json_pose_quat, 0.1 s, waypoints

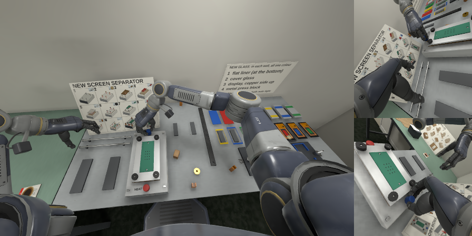R 440 108 113, 0 0 -100, -43 90 0, 13, tips 15 30 124, 23 58 125, 6 59 125, -10 42 56, -22 42 51. L 393 360 172, 0 0 -100, -65 76 0, 86, tips 15 4 125, 23 -97 126, 7 -97 125, -10 -40 66, -22 -39 60. Base. Head -6 52. Camera 109 -6 623, 62 -6 -78, -10 -99 0
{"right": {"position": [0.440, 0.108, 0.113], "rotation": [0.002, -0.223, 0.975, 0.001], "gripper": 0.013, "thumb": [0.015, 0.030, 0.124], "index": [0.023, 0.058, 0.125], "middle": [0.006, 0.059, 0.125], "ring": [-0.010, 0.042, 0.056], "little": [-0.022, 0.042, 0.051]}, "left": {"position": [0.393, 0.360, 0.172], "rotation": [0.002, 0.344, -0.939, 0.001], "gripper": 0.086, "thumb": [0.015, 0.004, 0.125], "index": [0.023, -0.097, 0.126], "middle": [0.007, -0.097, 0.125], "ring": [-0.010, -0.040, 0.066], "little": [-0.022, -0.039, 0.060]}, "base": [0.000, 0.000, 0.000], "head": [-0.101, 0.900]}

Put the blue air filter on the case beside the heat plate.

{"right": {"position": [0.439, 0.107, 0.110], "rotation": [0.002, -0.221, 0.975, 0.000], "gripper": 0.000, "thumb": [0.016, 0.044, 0.120], "index": [0.022, 0.050, 0.122], "middle": [0.006, 0.052, 0.122], "ring": [-0.010, 0.043, 0.056], "little": [-0.021, 0.041, 0.052]}, "left": {"position": [0.393, 0.359, 0.173], "rotation": [0.002, 0.346, -0.938, -0.003], "ring": [-0.010, -0.040, 0.067], "little": [-0.021, -0.039, 0.060]}}
